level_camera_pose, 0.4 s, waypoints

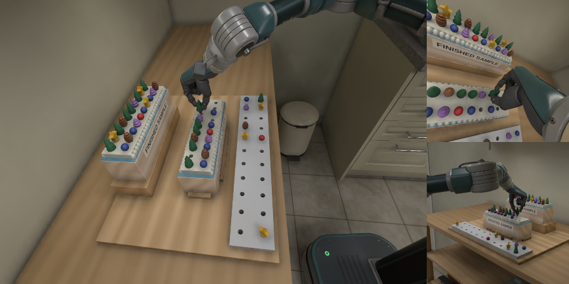R -75 370 468, -1 100 0, -85 -1 52, 5, tips 16 33 125, 16 62 125, 7 44 67, -10 42 59, -21 41 54. Camera 518, -7 75 66, 100 10 0
R481592367499600500415499552005t500500500i500500500m500500500r500500500l500500500

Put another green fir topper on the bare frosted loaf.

R482594367499600500415499552000t501505499i500494498m500500501
